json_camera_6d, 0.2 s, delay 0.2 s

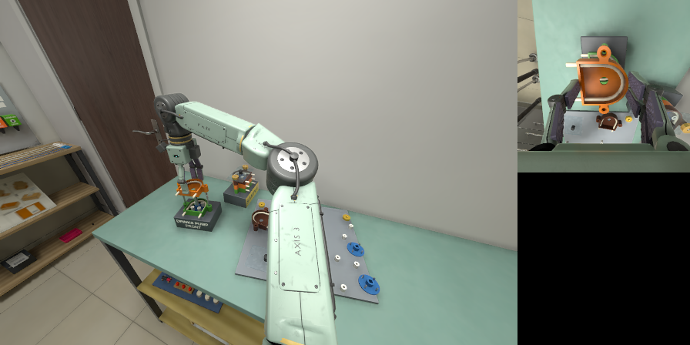R -231 34 594, 0 86 52, 16 -51 84, 72. Base. Camera 1315, 0 -86 -52
{"arm": {"position": [-0.231, 0.034, 0.594], "rotation": [-0.987, -0.084, 0.140, 0.163, -0.512, 0.844], "gripper": 0.072}, "base": [0.000, 0.000, 0.000]}

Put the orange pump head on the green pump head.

{"arm": {"position": [-0.231, 0.056, 0.608], "rotation": [-0.987, -0.083, 0.141, 0.164, -0.511, 0.844], "gripper": 0.065}, "base": [0.000, 0.000, 0.000]}
